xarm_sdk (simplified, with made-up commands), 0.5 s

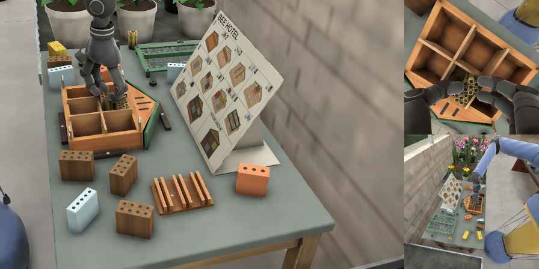R 560 -370 84, -2 -3 -100, -35 94 -2, 25, tips 0 -27 159, 15 20 160, -15 21 160. Base. Camera 281 -1409 754, 40 69 -60, 89 -45 7
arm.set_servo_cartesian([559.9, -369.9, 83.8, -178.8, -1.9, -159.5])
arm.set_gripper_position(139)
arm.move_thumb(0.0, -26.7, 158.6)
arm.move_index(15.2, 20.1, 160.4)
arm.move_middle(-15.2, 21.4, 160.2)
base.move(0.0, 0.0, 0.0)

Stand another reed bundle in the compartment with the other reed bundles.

arm.set_servo_cartesian([559.3, -369.5, 76.3, -178.8, -1.9, -159.5])
arm.set_gripper_position(56)
arm.move_thumb(0.0, -15.6, 153.6)
arm.move_index(15.2, 10.2, 155.4)
arm.move_middle(-15.2, 11.4, 155.2)
